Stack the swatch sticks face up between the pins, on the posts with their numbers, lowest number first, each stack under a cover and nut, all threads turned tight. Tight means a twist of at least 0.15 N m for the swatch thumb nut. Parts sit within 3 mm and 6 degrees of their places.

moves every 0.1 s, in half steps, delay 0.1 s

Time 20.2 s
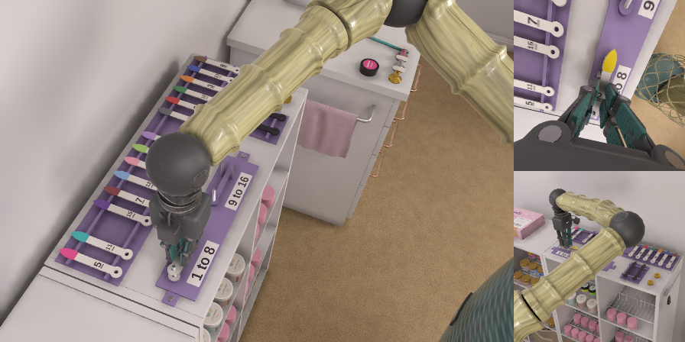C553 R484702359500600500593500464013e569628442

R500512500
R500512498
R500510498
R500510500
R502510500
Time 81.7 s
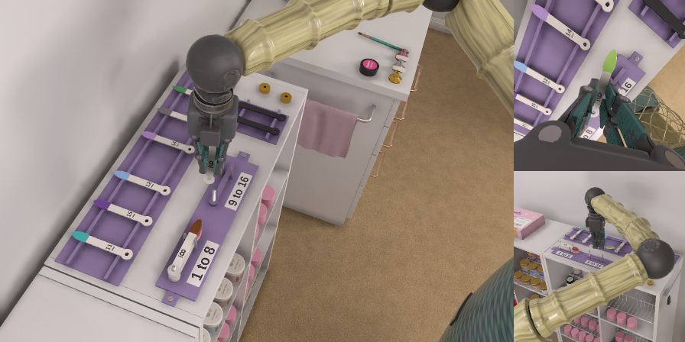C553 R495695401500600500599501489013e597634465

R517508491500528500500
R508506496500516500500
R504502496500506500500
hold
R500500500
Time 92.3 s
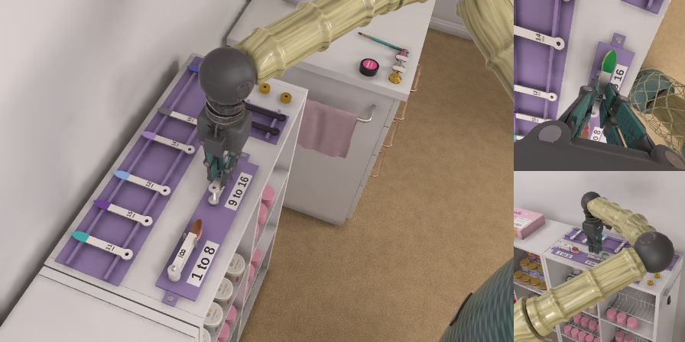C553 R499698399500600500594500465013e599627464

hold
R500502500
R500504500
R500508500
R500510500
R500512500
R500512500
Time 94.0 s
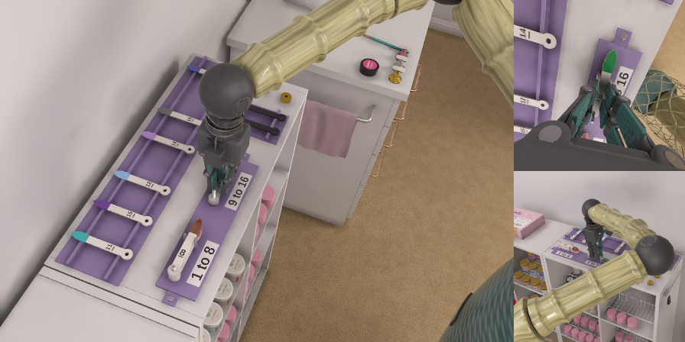C553 R499706399500600500594500465013e598630465

R500508500
hold
hold
R500502498500500500511
hold
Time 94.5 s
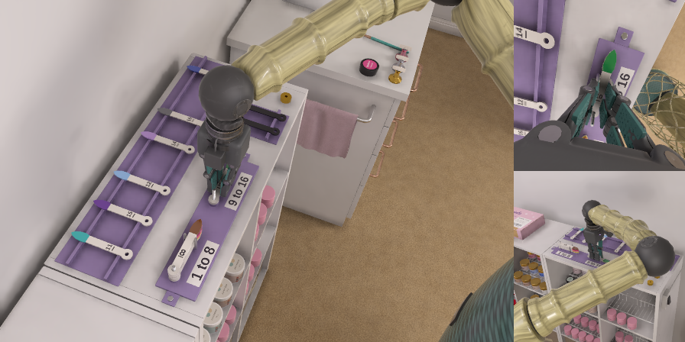C553 R499707399500600500594500465013e598631465

hold
hold
R500496500
R500482500
R500468500
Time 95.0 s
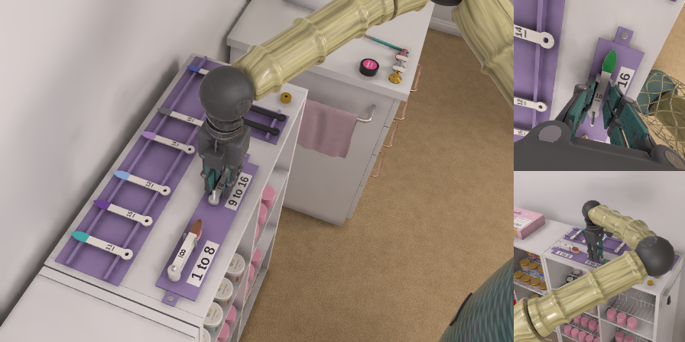C553 R499707399500600500594500465024e598631465

R500456500
R496452498500498500500
R485462489500488500500
R471474478500474500500
R452484463500456498500
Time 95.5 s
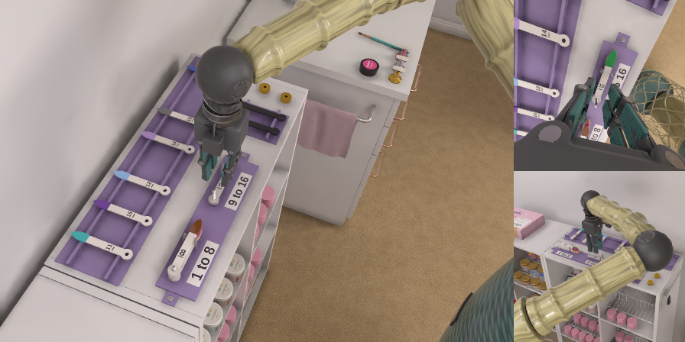C553 R497696398500600500596500471024e598626463

R436490453500440500500e432518464
R425496442500428500500e420526456
R419500438500424500500
R415500435500422502500
R415502435500420502500
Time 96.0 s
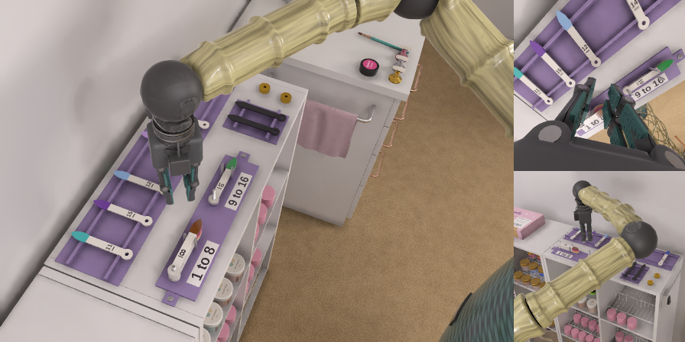C553 R478694383501600500595499532024e579630452

R415504437500420502500
R417510438500422502500
R429520444500432502500
R440530455500444502500
R458540470500460502500
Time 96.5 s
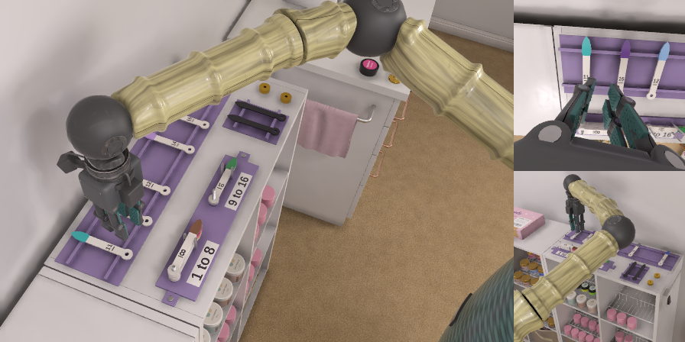C553 R456697367501600500551500586024e558638434

R473542481500474502500
R487532489500486502500
R494516496502494502500
hold
hold
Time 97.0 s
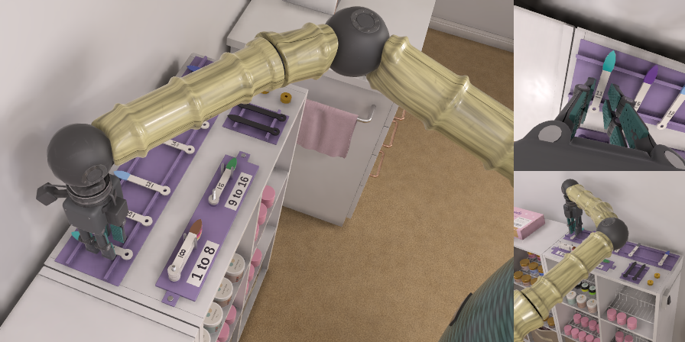C553 R451705363501600500535499594024e552644428

hold
hold
R500500500
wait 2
R500510500
R502516500
R502516500
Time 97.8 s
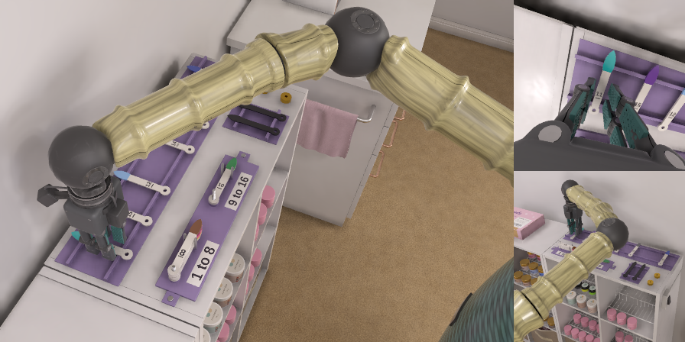C553 R451706363500600500535499594024e552644428

R500508500500502500495
R500504500
hold
hold
R500504500500500500481
hold
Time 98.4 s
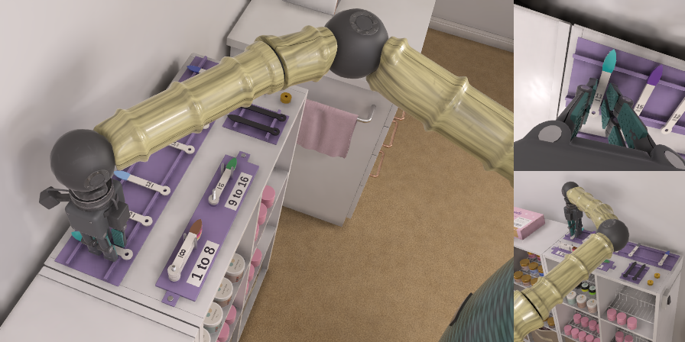C553 R451708363500600500536500593019e552645428

R500502500
hold
R500500500
R500490500
R502476502
R512454509500510500500
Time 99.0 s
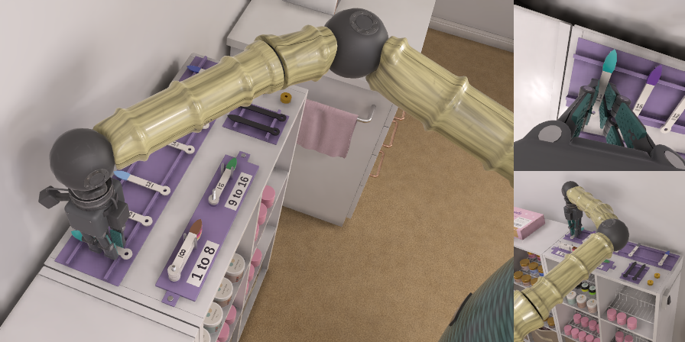C553 R451707363500600500536500593013e552645428

R527442519500526500500
R546448534500544500500
R564464545500558500500
R575482556500568500500
R581494560498576498500
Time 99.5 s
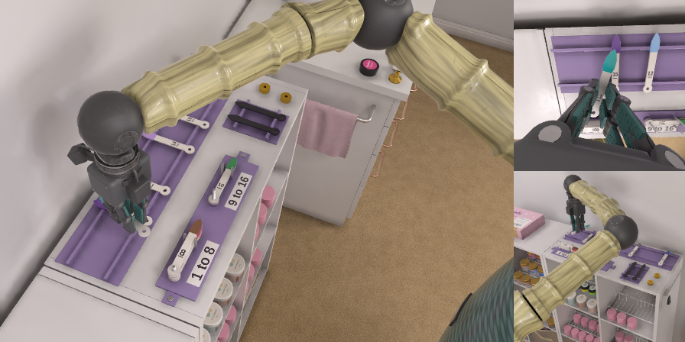C553 R462695372499600500568500574013e561636437

R585500563498580498500e578484570
R585500565500580498500e581484566
R587500565500580498500
R585502561500578498500
R575506554500570498500
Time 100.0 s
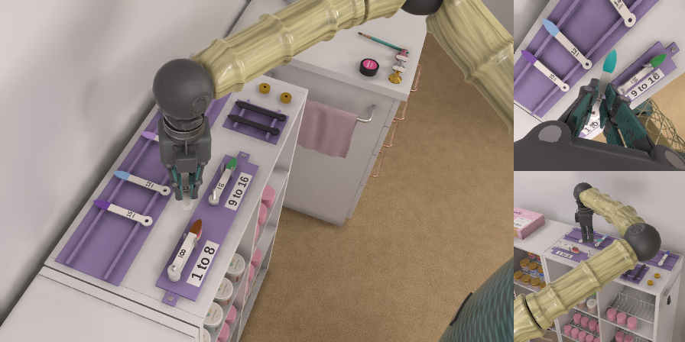C553 R485695389499600500600501508013e583630455

R562508545500558498500
R542510532500542498500
R529512522500528498500
R515510511500516498500
R506504504500506500500
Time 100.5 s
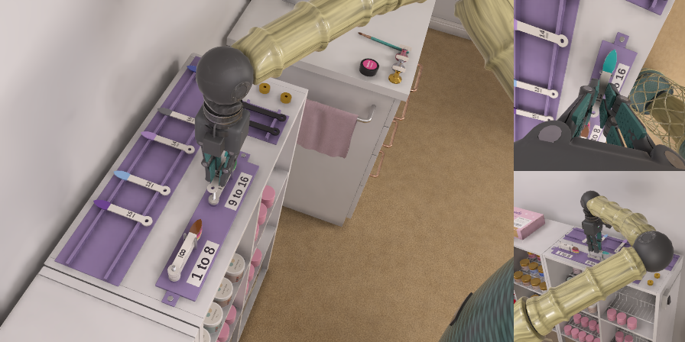C553 R498697399500600500594500466013e598626464

R502502500500502500500
hold
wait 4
R500502500
R500506500
R500508500
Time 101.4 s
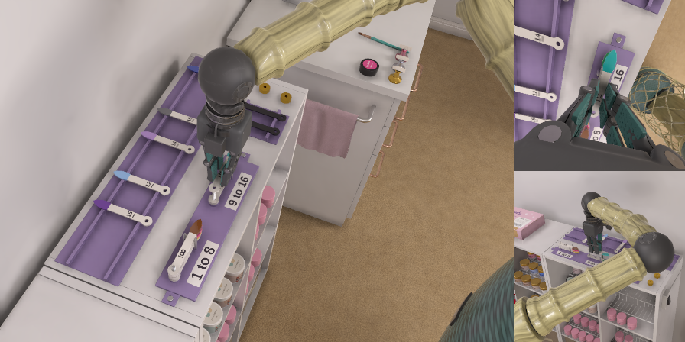C553 R499698399500600500593500465013e599627464

R500510500
R500512500
R500512498
R500512498
R500510500
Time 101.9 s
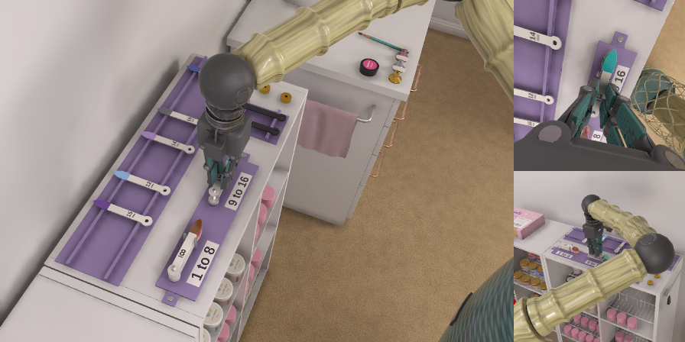C553 R499701399500600500594500465013e599628464

R500510500
R500510500
R500512498
R500512498
R500510500
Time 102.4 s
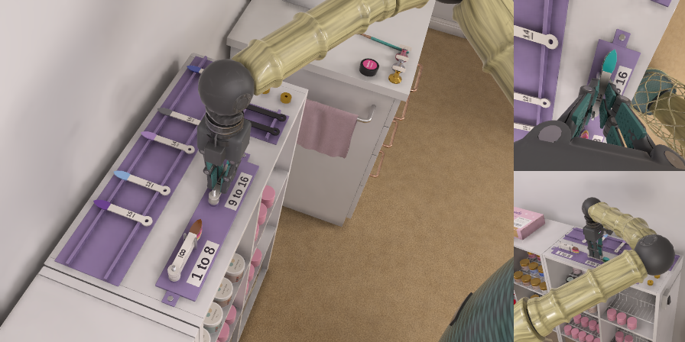C553 R499704399500600500594500465013e598629465

R500510500
R500510500
hold
hold
R500500498500500500511
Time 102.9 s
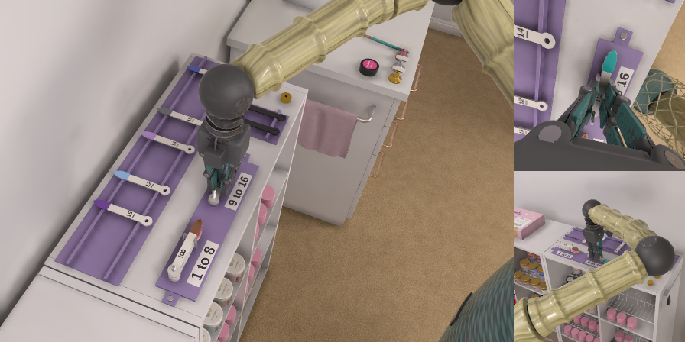C553 R499706399500600500593500465013e598630465

hold
hold
R500500500
R500496500
R500484500
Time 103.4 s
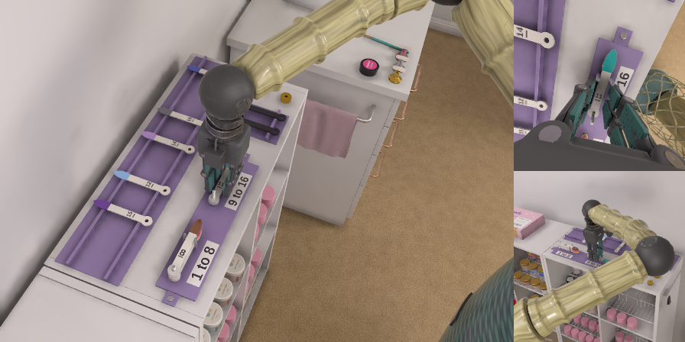C553 R499706399500600500594500465024e598631465

R498470500
R500460500
R498456498500498500500e502488496
R490464499500488500500
R478476499500474500500
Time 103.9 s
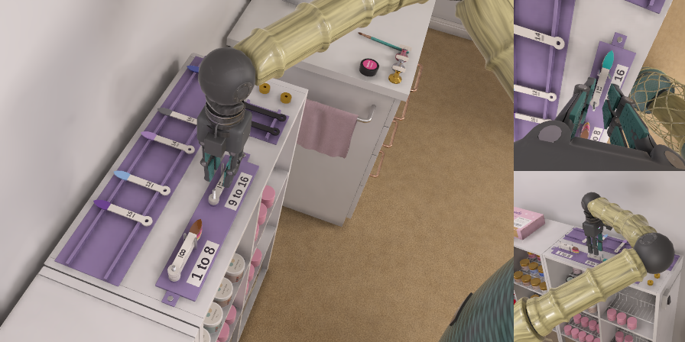C553 R498697399500600500594500466024e599627464

R464484498500456500500
R454490498500440500500
R446496497500428500500
R440500497500424500500
R438500497502422500500
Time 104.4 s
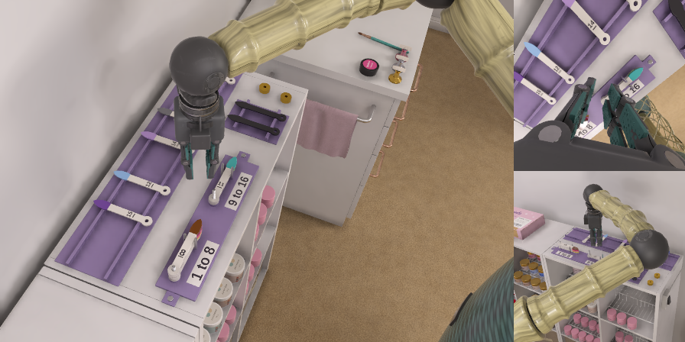C553 R487694399500600499598500518024e591630461

R438502497502420502500
R438504497500420502500
R442510499500422500500
R448520499500432502500
R456530496500444502500
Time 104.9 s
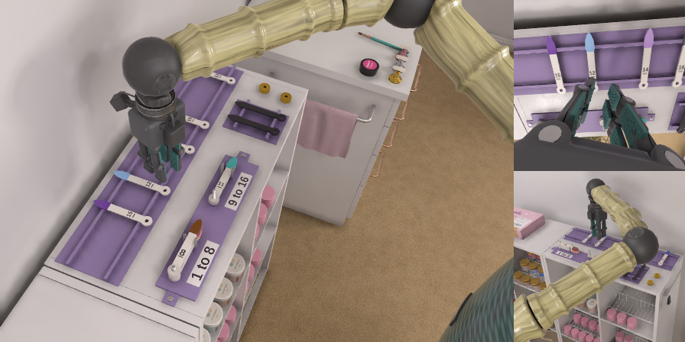C553 R470695398501600500561500580024e578636454

R470540496500458502500
R480542499500474502500e482534495
R490530501500486500500
R496516500
R500506498
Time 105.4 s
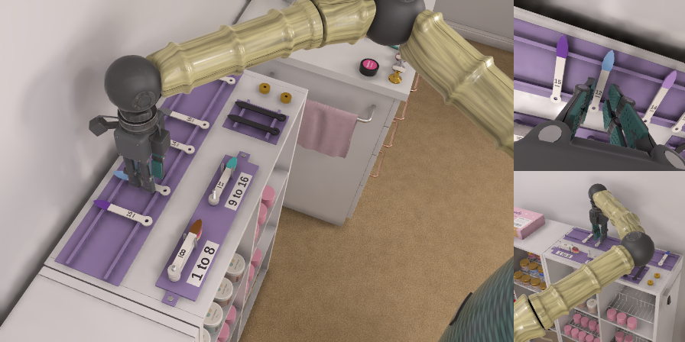C553 R464705398501600499535500594024e572644451

R502502498502500502500
hold
R500500500500500500500
hold
hold
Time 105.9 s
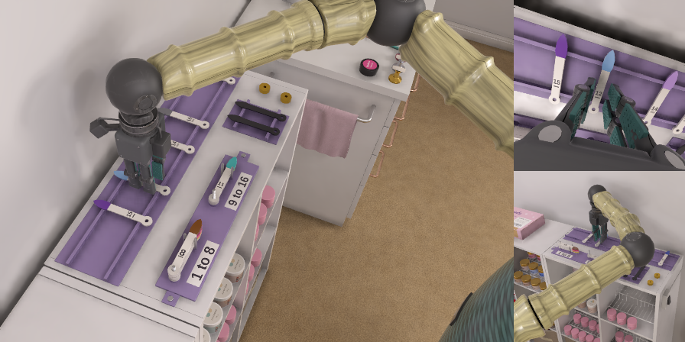C553 R464705398500600500535500594024e572644451

hold
R500506498
R500514498
R500516500
R500508500500500500495
R500502500
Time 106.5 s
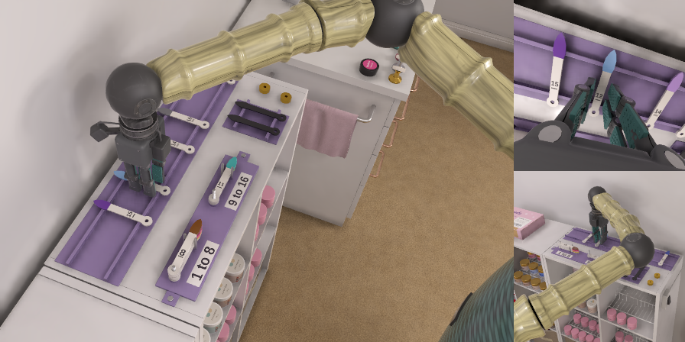C553 R464708398500600500535500594024e572646451

R500502498
hold
R500502500500500500481
hold
hold
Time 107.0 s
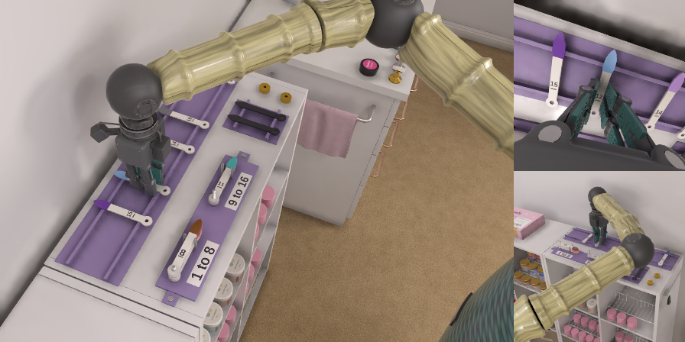C553 R464708398500600500535500594014e571646451

hold
R500500500
R500490500
R500476500500502500500
R508454498500512500500
R520440499500524500500
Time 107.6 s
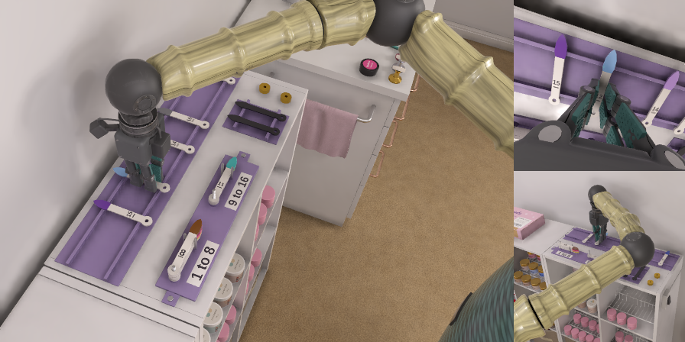C553 R464704398500600500537500593013e572645451

R534448502500542500500
R546464502500558500500
R554484503500570500500
R560494501500576498500
R562500501500578498500e545484526
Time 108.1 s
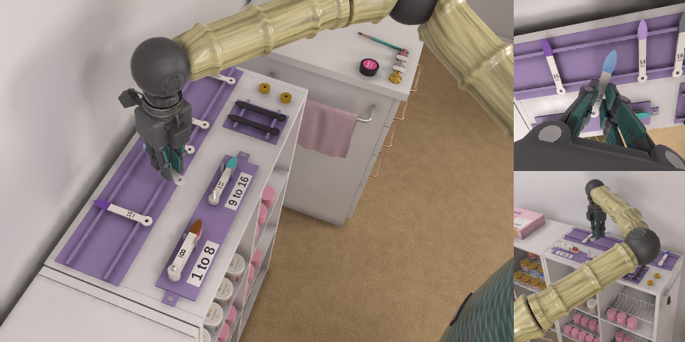C553 R475695398499600500578500563013e580635455

R560500503500580500500
R562502501498580500500
R560500501498578498500
R554502501500570498500
R544506500500558498500
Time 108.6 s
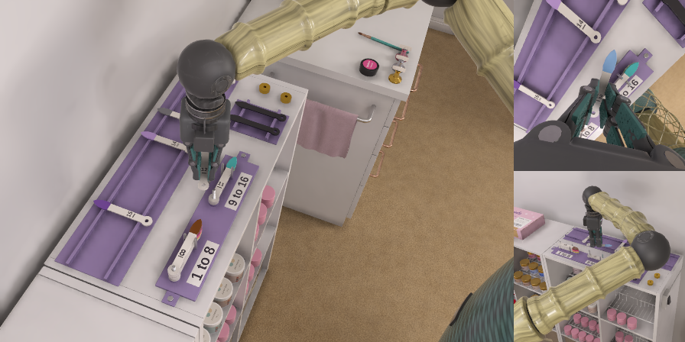C553 R492695399500600500600500494013e593629462

R532510500500542500500
R520512501500528500500
R510508501500514498500
R504504498500506498500
R502502498500502500500
